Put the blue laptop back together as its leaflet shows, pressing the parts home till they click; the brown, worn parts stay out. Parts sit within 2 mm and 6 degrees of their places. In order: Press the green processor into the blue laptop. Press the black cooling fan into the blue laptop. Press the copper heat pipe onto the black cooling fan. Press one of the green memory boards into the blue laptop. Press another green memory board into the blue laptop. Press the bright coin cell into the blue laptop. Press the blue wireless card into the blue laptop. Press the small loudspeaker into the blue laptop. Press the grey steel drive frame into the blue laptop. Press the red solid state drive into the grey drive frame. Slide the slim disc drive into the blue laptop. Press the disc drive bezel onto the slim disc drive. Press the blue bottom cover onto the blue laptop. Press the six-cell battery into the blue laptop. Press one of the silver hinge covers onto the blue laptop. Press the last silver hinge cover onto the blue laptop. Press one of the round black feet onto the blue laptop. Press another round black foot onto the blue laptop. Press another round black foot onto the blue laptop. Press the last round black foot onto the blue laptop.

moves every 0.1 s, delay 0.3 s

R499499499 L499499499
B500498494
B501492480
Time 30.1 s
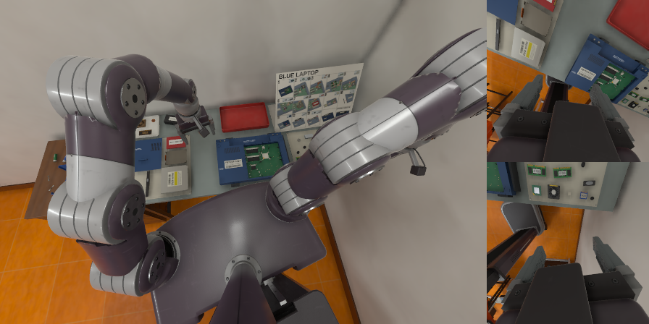C566 R613658317500600500591500541094e572547298 L459659343500600500592500540094e452552295

B502484463
B503478449
B503474440
B503474439
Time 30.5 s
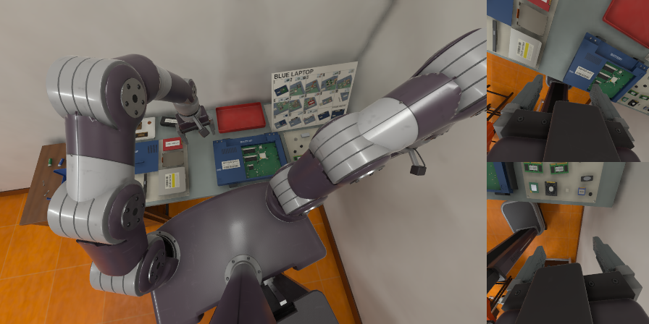C566 R614658318500600500591500541094e575547298 L459659344500600500592500540094e454552296

B503477446
B502483460
B501491477
hold
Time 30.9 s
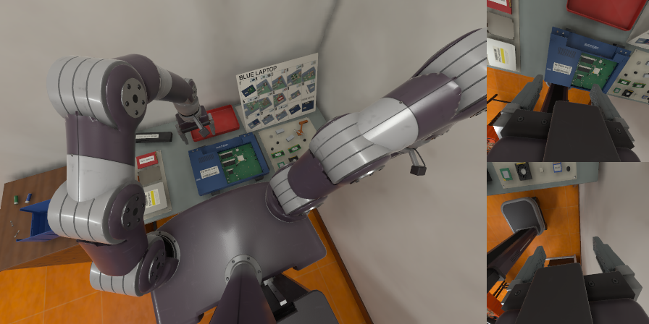C566 R613659317500600500591501541094e571547297 L458659343499600500592501540094e451552294

hold
hold
hold
hold
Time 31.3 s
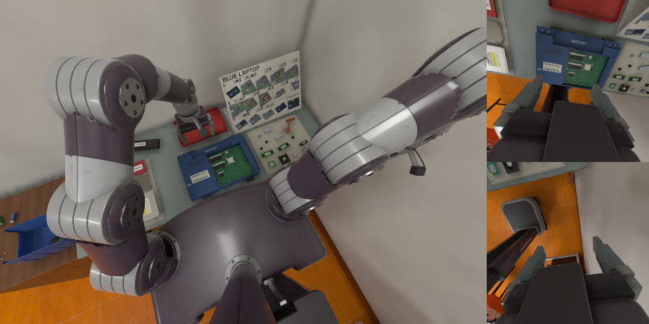C566 R613658317500600500591500541094e572547298 L458659343500600500592500540094e452552295

hold
hold
hold
hold
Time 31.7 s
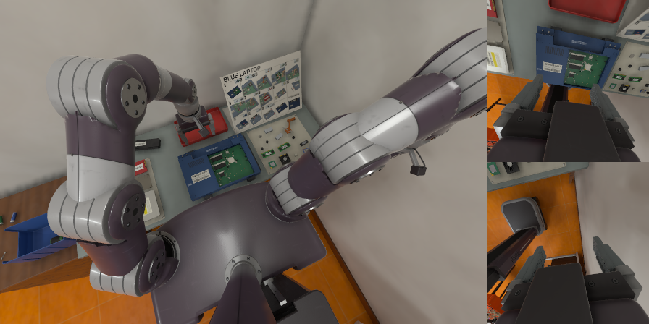C566 R613658317500600500591500541094e572547297 L458659344499600500592501540094e452552295

hold
R500502499 L500502499
R500508499e501509500 L500508499e500509500
R499516499e500517500 L499516499e500517500
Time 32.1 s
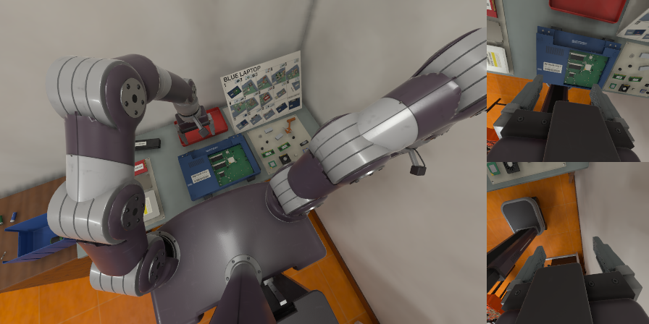C566 R613658317500600500591500541094e573547298 L459659344500600500592500540094e453552295

R499519499e500521500 L499520499e500521500
R499517499e499520500 L499518499e500520499
R499512499e499515500 L499512499e500515499
R499505499 L499505499
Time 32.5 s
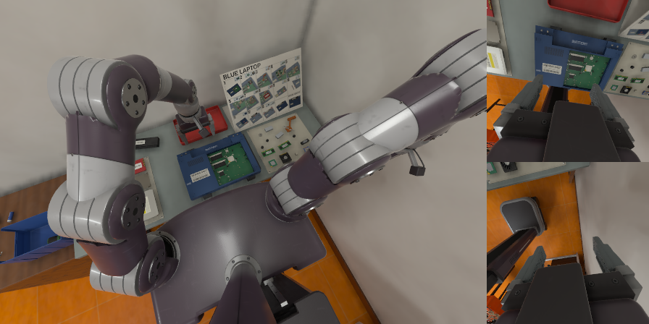C566 R613659317500600500591500541094e573548298 L459659344499600500592500540094e452553295

hold
hold
hold
R495502501500503500460 L493502495
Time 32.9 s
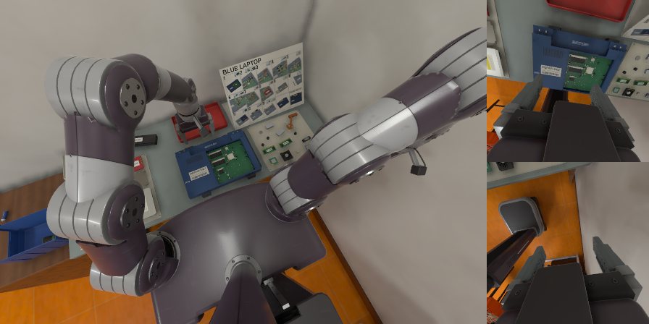C566 R613658317500600500591500541094e572547298 L458659344499600500592500540094e452552295

R489506503500507500460 L485505490
R481510506500511500480 L474510484
R474513508500514500500 L464514478
R470515509500516500500 L459516475
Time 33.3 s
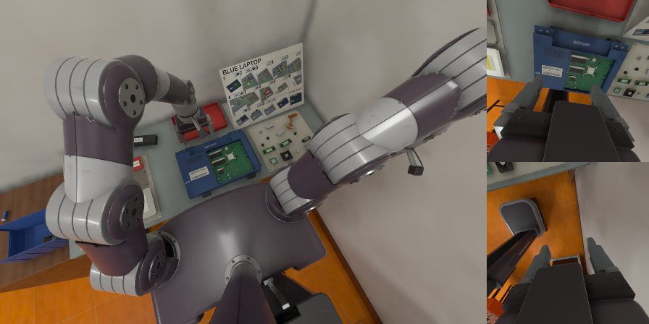C566 R611660318500600500593500536054e572548298 L455660342500600500592500540094e451552294

R469517510501518500500 L457517474
R468518511501519500500 L457517474
R467518511500519500500 L457517473
R467518510500519500500 L457517473
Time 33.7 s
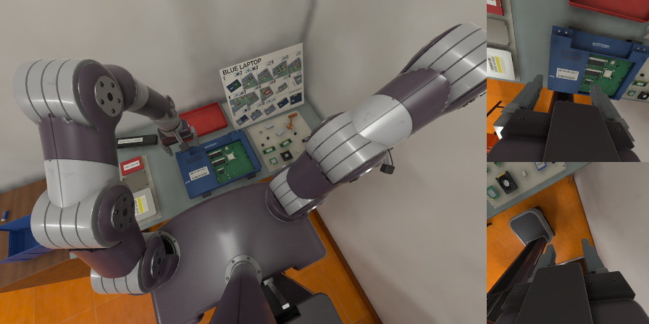C566 R600667323500600500599500512053e570549303 L439667332500600500592500540094e442552293

R468518510501519500500 L456518473
R468519510501519501500 L456518473
R468519511501519501500 L456517473
R468518511501519500500 L457517473
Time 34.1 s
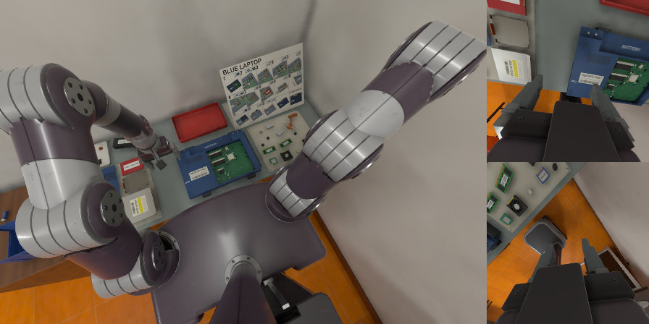C566 R586675327501600499599499483053e567552310 L421675320500600500592499540094e429555292

R468518511500519500500 L457518473
R468518511500519500500 L457518473
R468518511501518500500 L457517473
R468518511501518500500 L456517473
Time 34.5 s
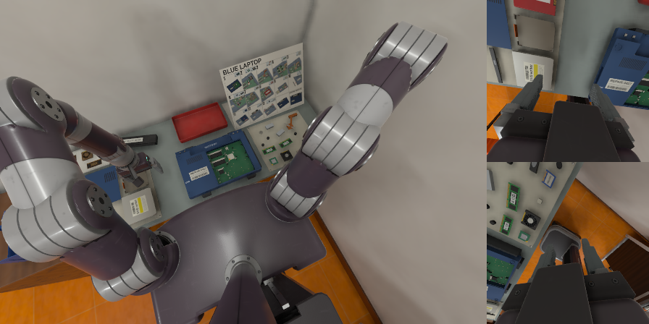C566 R572684333500600499590499456053e563558320 L402683309501600500592499540094e415560289

R468518510500519500500 L458517474
R469518511500519500500 L467514479
R470517513501519500500 L475510484
R470517513501519500500 L482506488
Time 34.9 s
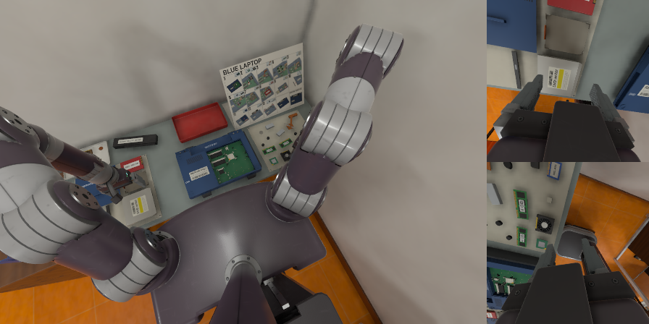C566 R557693337500600499573499432053e555566331 L384690298501600500592499540094e400567283

R471517512501518501500 L488504492
R477519511501515501500 L494501496500500500500
R483519509501511501500
R491512505
